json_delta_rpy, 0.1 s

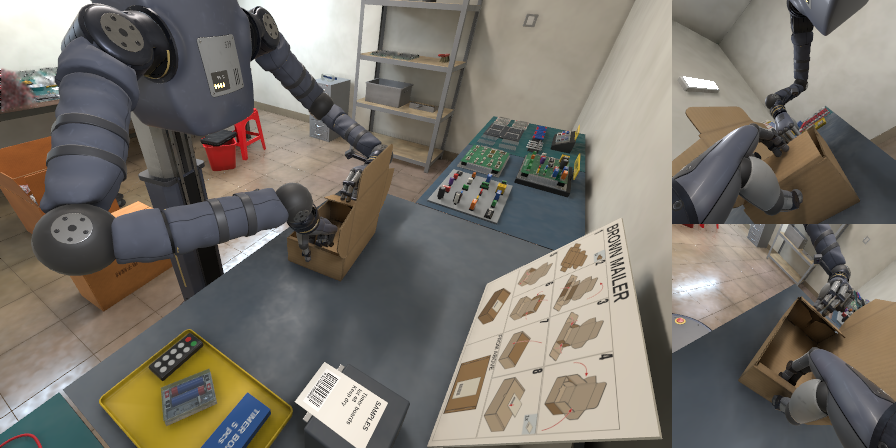R 393 -120 49, -1 -6 -100, 10 99 -6, 3, tips 16 36 124, 23 54 124, 7 54 122, -10 43 56, -22 42 51. L 416 98 87, -7 -71 -70, 7 70 -71, 56, tips 15 -11 125, 24 -82 125, 6 -83 126, -10 -40 66, -21 -39 60. Base. Camera 630 -656 557, -26 77 -58, 94 35 5

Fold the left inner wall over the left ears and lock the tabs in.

{"right": {"grip": 0.00}, "left": {"position": {"x": 0.0, "y": -2.1, "z": -2.1}, "rotation": {"roll": 3.8, "pitch": -0.4, "yaw": -0.1}, "grip": 0.58}}
